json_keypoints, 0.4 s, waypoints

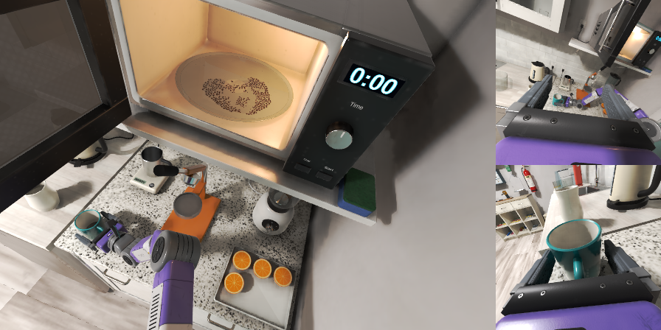R 643 -61 53, 79 56 -24, 58 -81 0, 94. L 295 263 585, 67 -74 -8, -72 -67 16, 94. Camera 127 -261 959, 50 -41 -76, -44 -88 18
{"right": {"points": [548.4, -128.2, 82.0, 610.2, -14.3, 52.6, 676.3, -107.2, 52.9]}, "left": {"points": [214.6, 352.1, 595.3, 253.7, 225.1, 594.5, 336.1, 301.8, 576.4]}}

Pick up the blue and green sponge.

{"right": {"points": [516.9, -151.4, 90.4, 580.4, -38.5, 61.0, 645.2, -132.3, 61.5]}, "left": {"points": [214.8, 352.0, 595.3, 253.9, 225.1, 594.5, 336.3, 301.7, 576.4]}}
